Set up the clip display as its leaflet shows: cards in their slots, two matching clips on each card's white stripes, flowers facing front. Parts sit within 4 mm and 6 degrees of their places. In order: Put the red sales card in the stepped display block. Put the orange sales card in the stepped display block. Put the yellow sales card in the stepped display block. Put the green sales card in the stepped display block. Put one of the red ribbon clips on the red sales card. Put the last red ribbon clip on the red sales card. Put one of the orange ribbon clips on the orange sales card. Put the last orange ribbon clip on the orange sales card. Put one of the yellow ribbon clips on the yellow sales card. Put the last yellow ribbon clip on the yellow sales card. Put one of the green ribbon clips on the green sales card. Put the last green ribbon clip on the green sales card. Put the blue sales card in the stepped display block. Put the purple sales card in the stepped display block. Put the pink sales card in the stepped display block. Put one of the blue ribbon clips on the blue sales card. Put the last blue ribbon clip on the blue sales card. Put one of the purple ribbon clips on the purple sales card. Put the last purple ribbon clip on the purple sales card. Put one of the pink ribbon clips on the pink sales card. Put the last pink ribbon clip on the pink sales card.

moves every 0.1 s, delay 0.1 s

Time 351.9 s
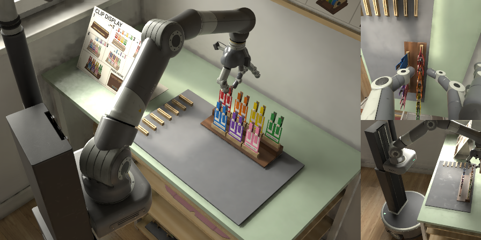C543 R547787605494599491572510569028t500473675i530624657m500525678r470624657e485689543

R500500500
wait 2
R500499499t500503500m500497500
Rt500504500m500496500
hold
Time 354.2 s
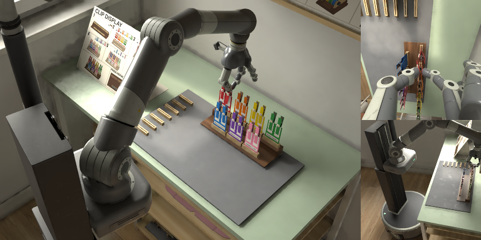C543 R547786604494600495572508569002t500485674i530607670m500511676r470607671e485686541

Rt500499500i500505497m500501500r500505497
Rt500498500i500505497m500502500
R501500500t500497500m500502500
Rt500497499m500501499
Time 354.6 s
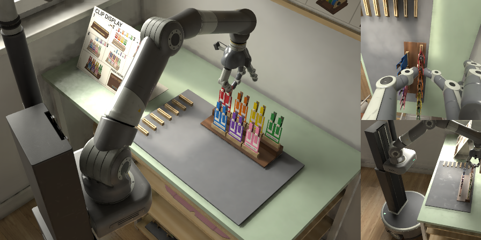C543 R547786604494600495572508569010t500482675i530609669m500516678r470610669e485686541

Rt500487500i500507495m500512500r500507495
Rt500475500i500511492m500525500r500509493
Rt500471501i500511491m500529501r500508493
Rt500472500i500508493m500528500r500505496
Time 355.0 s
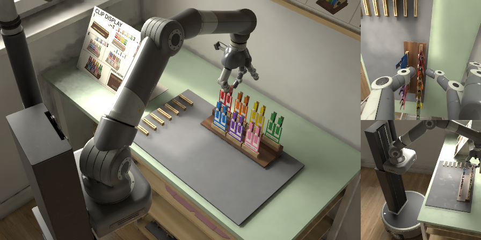C543 R547786604494600495572508569033t500471675i530616664m500527678r470616665e485687541

R500499501t500476500i500504496m500524500r500505496
R500496501t500484500m500515500
R500493500m500508500r500505496
R497488496r500504496
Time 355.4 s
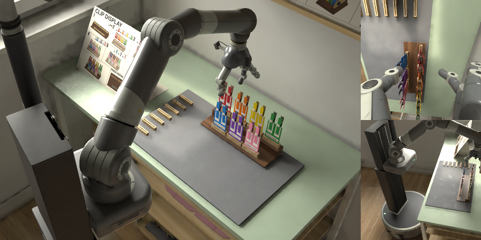C543 R547785605494600495572508569093t500441676i530620661m500558678r470620661e485687541

R493484491500500499500
R484483482501500499500r500504496
R475485473501500499500r500503497
R468489465501500498500
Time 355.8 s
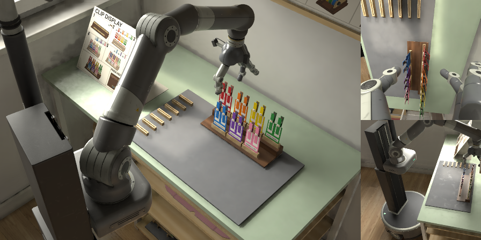C543 R544779601495600496572506569099t500438676i530620661m500560678r470620661e481679537

R465494461502500498500
R465499461502500498500r500503497
R468503464
R476504474500500499500r500503497
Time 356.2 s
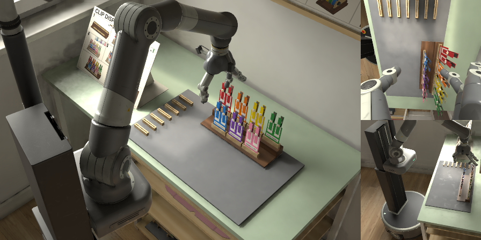C543 R529776584499600500572501569099t500438676i530620661m500560678r470619662e468663521

R486503485r500503497
R494502493r500503497
R497502497r500503497
Rr500504496
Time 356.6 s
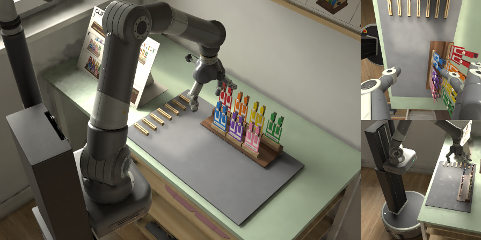C543 R522778576500600500572500569099t500438676i530620661m500560678r470617664e464658514

hold
Rr500506495
hold
Ri500503497r500511490
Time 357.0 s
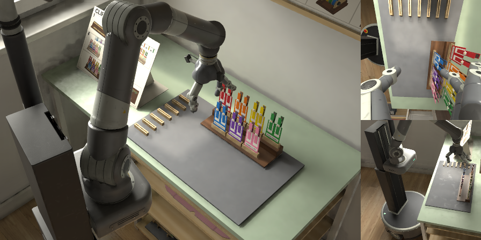C543 R521778576500600500572500569099t500438676i530620661m500560678r470616665e464658514

Rt500495502i500499501m500505501r500505496
Rt500485503i500489507m500515502r500492505
Rt500477501i500479512m500522501r500483511
Rt500479500i500480512m500519500r500477514
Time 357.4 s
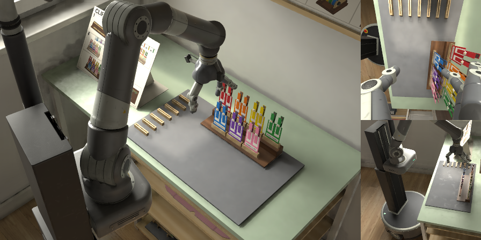C543 R521778576500600500572500569112t500432677i530616665m500567679r470619662e464658514

Rt500483498i500483509m500512499r500479511
Rm500509499
Rm500505499
Rt500498499
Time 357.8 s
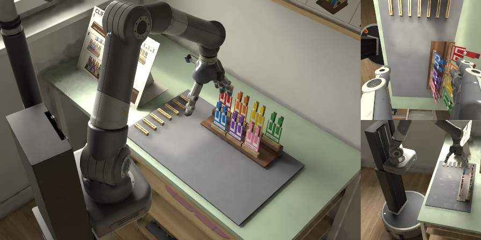C543 R521778576500600500572500569152t500409677i530593678m500588679r470593677e464658514

R501500501i500499500
R506503506
R511508511501499500500
R510521510e506511518
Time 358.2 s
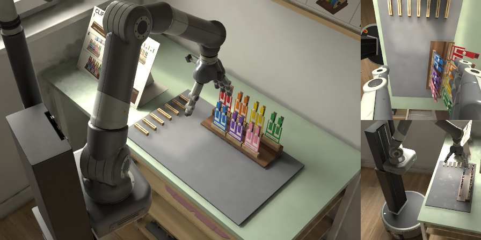C543 R522778577500600500572500569152t500407676i530590678m500590678r470591678e465659516

R506531505e506512519
R502529502
R501521500
R500512499
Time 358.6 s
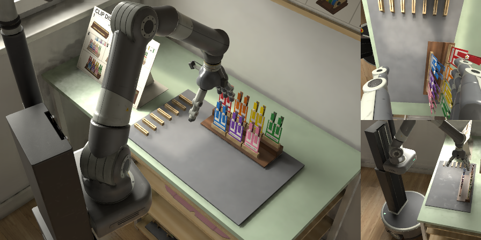C543 R525789580499600500571500570152t500407676i530591678m500590678r470591678e468664523

hold
R500501500
hold
hold
hold
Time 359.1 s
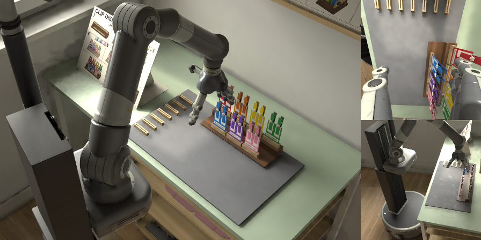C543 R526793580500600500571500570152t500407676i530591678m500590678r470591678e469665524

R495501496500502500500
R490501493
R490500493500501499500
R494500494
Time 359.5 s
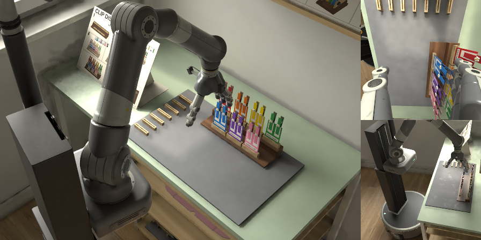C543 R523793578500600500573500569152t500407676i530591678m500590678r470591678e468664523

R495501494
R498500495
R512499499
R528499499
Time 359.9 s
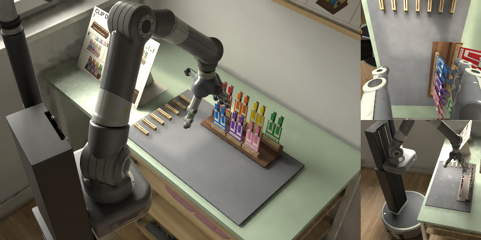C543 R522793576501600500573499569152t500407676i530591678m500590678r470591678e466662521

R537501486
R536500470
R522499469
R507499478500501500500
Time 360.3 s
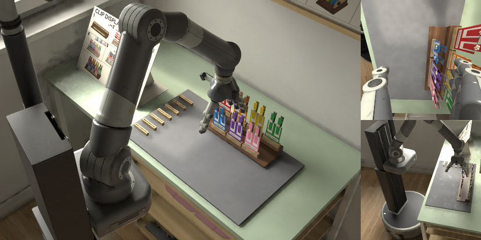C543 R536793568500600500573500568152t500407676i530591678m500590678r470591678e473664521

R497500488
R495500492
R495500494
R498500496
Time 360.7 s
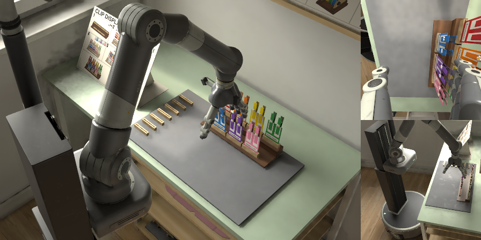C543 R535793563500600500573500568152t500407676i530591678m500590678r470591678e473662517

R511500499
R527500499
R537501485
R537500470
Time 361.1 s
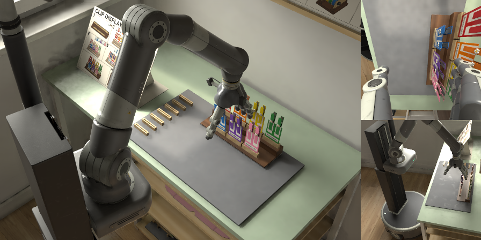C543 R543793561500600500573500568152t500407676i530591678m500590678r470591678e475663518

R522499469
R506499478
R497500488
R496500492
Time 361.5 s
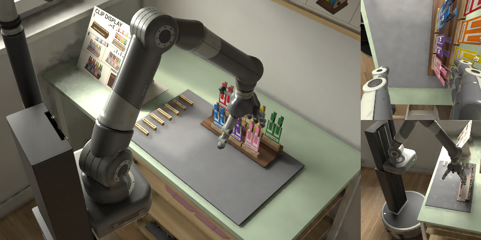C543 R550793550500600500573500568152t500407676i530591678m500590678r470591678e481664515

R495500494
R495499495
R498494499
R501490502
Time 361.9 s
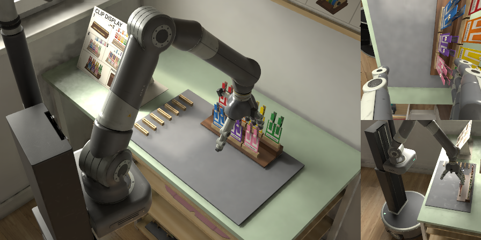C543 R548793548500600500573500568152t500407676i530591678m500590678r470591678e479662513

R502492502
hold
R500500500
hold
R499498500
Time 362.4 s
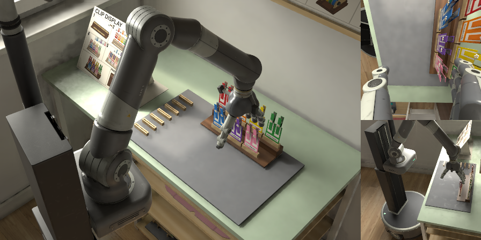C543 R549790548500600500573500568152t500407676i530591678m500590678r470591678e478661512

R500488500500499500500
R502478500
R513475501500499500500
R526479503
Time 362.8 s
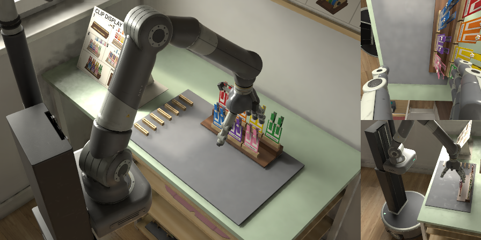C543 R549785548501600500573499569152t500407676i530591678m500590678r470591678e477660510

R541488505500499501500e520514513
R550496505
R550502505
R543506504
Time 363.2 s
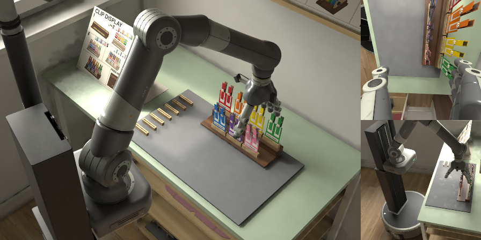C543 R565779550500600500572500570152t500407676i530591678m500590678r470591678e485665514

R526512503
R509517501
R501513500
R500505500
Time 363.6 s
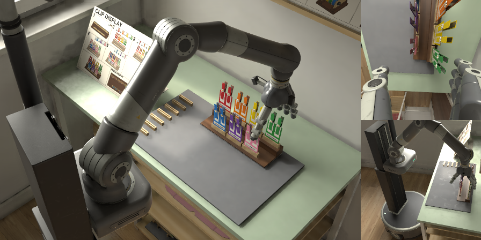C543 R578784551499600500572501570152t500407676i530591678m500590678r470591678e495674518

R500501500
hold
hold
hold
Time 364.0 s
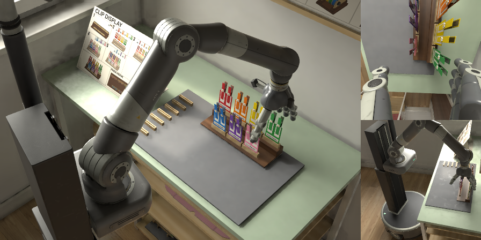C543 R578785551500600500572500570152t500407676i530591678m500590678r470591678e495674518

R496500495500499499500
R493501491500498499500
R492500491
R494500493
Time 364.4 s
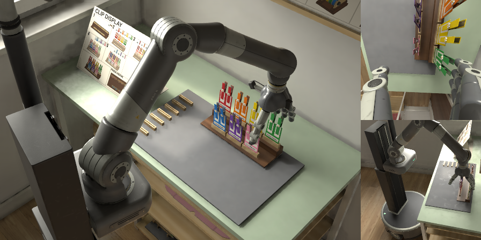C543 R576785549501600500571499571152t500407676i530591678m500590678r470591678e493672517

R495500495
R495500497
R499500511
R500500528
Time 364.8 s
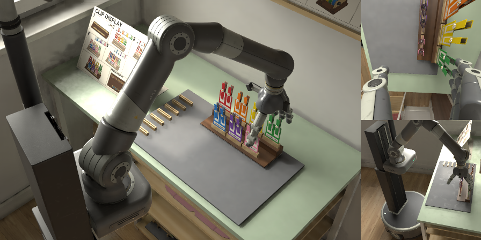C543 R574785547501600500571499571152t500407676i530591678m500590678r470591678e492670515

R486501538
R471500537
R470499522
R478499507
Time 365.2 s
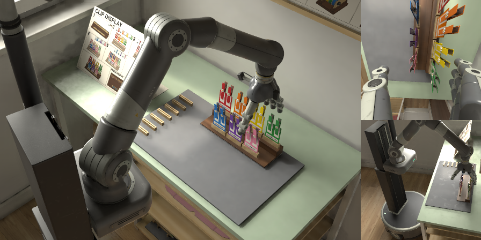C543 R566786563501600500571499571152t500407676i530591678m500590678r470591678e489672521

R487500498500500501500
R493500495
R495500494
R496500497
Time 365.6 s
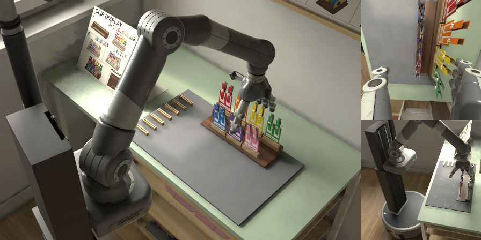C543 R561786562500600500571500571152t500407676i530591678m500590678r470591678e485669520

R498500511
R499500528
R486501537
R472500537
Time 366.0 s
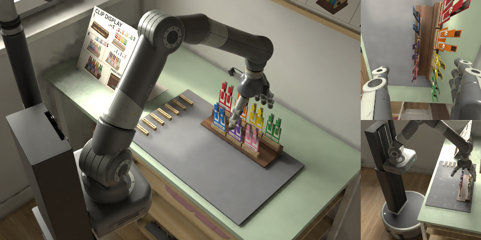C543 R559786569500600500571500571152t500407676i530591678m500590678r470591678e485670522

R470499523
R478500507
R487500498e489494499
R492499496
